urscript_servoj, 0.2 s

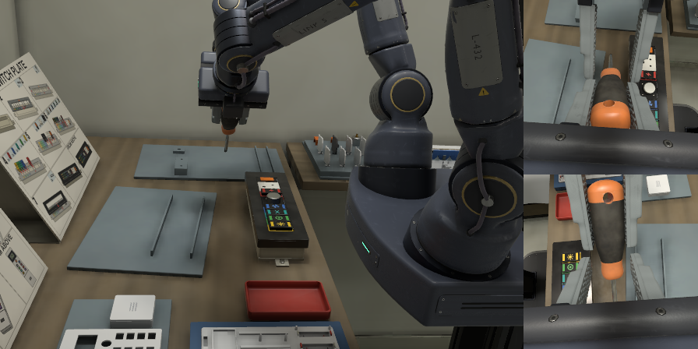R joints 6 17 9 107 23 57 80, 421 -97 238, 1 67 -74, 100 -1 0, 42. L joints -31 27 -11 103 40 48 -96, 422 -63 248, -1 -71 -71, -100 1 0, 33. Torso joints 510. Base. Camera 481 869 529, -12 -91 -38, -99 10 7
servoj([0.1122, 0.2963, 0.1621, 1.8672, 0.4023, 0.9934, 1.3946]) # right
rq_move(158) # right
servoj([-0.5420, 0.4788, -0.1964, 1.8004, 0.6978, 0.8399, -1.6775]) # left
rq_move(179) # left
set_torso([0.510])
set_base([0.000, 0.000, 0.0000])

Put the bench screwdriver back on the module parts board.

servoj([0.1011, 0.3198, 0.1677, 1.8875, 0.4095, 0.9457, 1.3905]) # right
servoj([-0.5413, 0.4781, -0.1959, 1.8011, 0.6991, 0.8401, -1.6787]) # left
rq_move(255) # left
